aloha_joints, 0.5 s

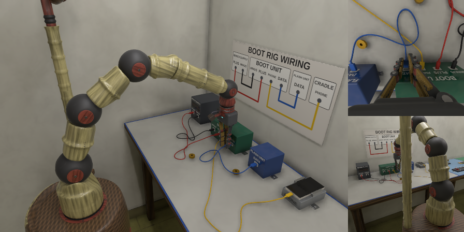R joints -23 18 26 72 1 59 -3, 645 270 880, 6 4 -100, -44 90 1, 15. Torso joints 32. Base. Camera 413 -717 1529, -1 89 -45, 100 0 -2
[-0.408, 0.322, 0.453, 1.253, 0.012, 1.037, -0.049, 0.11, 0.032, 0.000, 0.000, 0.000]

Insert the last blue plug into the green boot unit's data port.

[-0.409, 0.338, 0.447, 1.236, 0.010, 1.038, -0.052, 0.06, 0.032, 0.000, 0.000, 0.000]
